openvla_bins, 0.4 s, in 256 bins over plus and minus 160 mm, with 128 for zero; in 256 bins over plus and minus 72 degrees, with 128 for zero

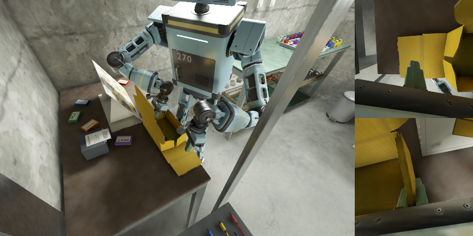R -144 -1 996, -41 81 43, -53 -59 61, 9. L 47 140 735, -26 78 57, -30 -63 72, 0. Base. Camera 719, 2 -72 -69

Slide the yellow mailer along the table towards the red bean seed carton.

114 102 158 128 131 131 0 128 128 128 128 127 127 1 128 128 128
